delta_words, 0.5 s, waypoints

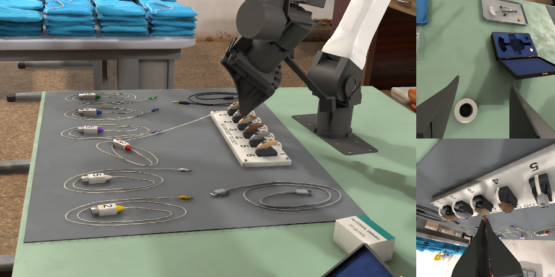R 83 329 961, -52 78 35, -25 25 -94, 3. L 248 273 304, -75 65 12, 7 -10 99, 75. Camera 379, 2 37 93, 100 -5 0

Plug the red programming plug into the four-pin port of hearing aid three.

R right 1 down 2 tipright 1 close 3 L right 0
